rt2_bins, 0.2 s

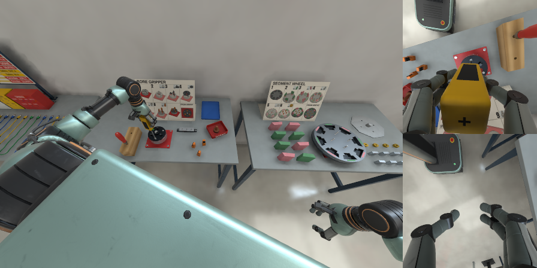R 317 -360 222, 0 1 -100, 100 0 0, 37, tips 0 -28 145, 12 26 147, -12 26 147. L 413 504 240, -1 -1 -100, -10 100 -1, 36, tips 0 25 144, 12 -28 146, -12 -28 146. Base. Camera 117 31 830, 50 24 -83, 43 -90 0

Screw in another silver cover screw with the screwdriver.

0 128 128 128 128 128 128 181 128 128 128 128 128 128 128 128 128 128 128 120 128 128 128 213 128 128 128 128 128 128 128 128 128 128 128 128
